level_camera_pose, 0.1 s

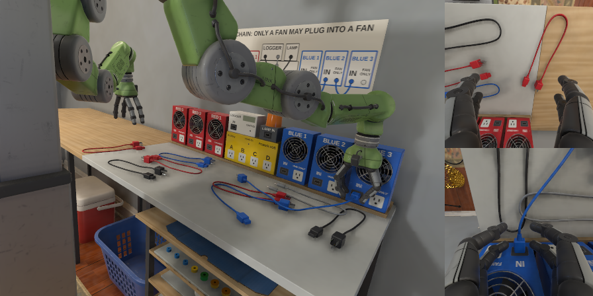R 416 287 691, 3 100 2, -76 1 65, 37, tips 19 -26 146, 18 26 146, -18 26 146, -18 -26 147. L -377 189 1066, 6 100 7, -76 0 66, 126, tips 18 74 147, 18 -74 147, -18 -74 147, -18 74 147. Base. Camera 344, 2 26 97, 100 -9 0
R604572423503600502424501565037t500500500i500500500m500500500r500500500 L406547517506600507424500566126t500500500i500500500m500500500r500500500 B500500500

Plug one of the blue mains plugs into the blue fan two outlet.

R599566422502600502423501564037 L406547517506600506424500566126
